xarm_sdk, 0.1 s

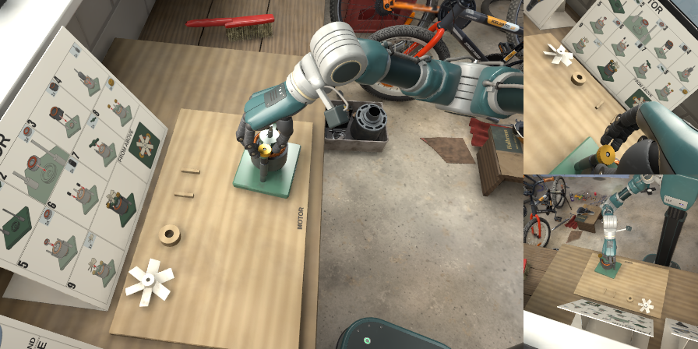R 514 -154 136, 0 1 -100, 89 46 0, 22, tips 16 28 124, 24 64 126, 6 65 125, -10 40 66, -21 39 59. Camera 365 280 721, 19 -53 -83, -93 -37 3
arm.set_servo_cartesian([513.6, -153.6, 135.6, 180.0, -0.4, 117.6])
arm.set_gripper_position(197)
arm.move_thumb(15.5, 27.7, 124.4)
arm.move_index(23.7, 64.4, 126.0)
arm.move_middle(6.0, 65.4, 125.3)
arm.move_ring(-9.7, 40.0, 65.8)
arm.move_little(-21.2, 38.9, 59.5)

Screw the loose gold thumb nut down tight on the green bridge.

arm.set_servo_cartesian([513.8, -152.5, 135.9, 180.0, -0.5, 116.6])
arm.set_gripper_position(142)
arm.move_thumb(14.5, 31.6, 124.4)
arm.move_index(23.7, 63.3, 125.0)
arm.move_middle(6.0, 63.4, 125.3)
arm.move_ring(-9.8, 40.2, 65.1)
arm.move_little(-21.0, 38.8, 59.5)
